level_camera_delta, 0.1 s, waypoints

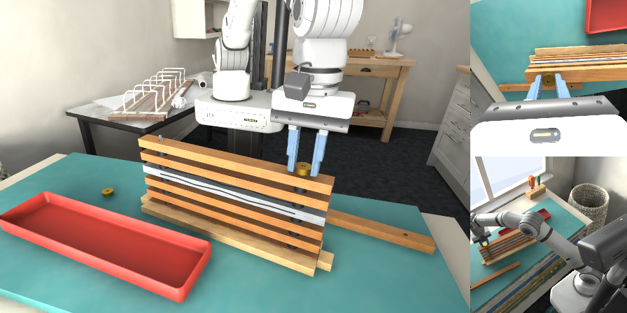R 113 212 386, 0 100 0, -91 0 41, 26. Base. Camera 429, 0 45 89, 100 -1 0

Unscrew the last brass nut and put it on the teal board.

R500502500501443501474
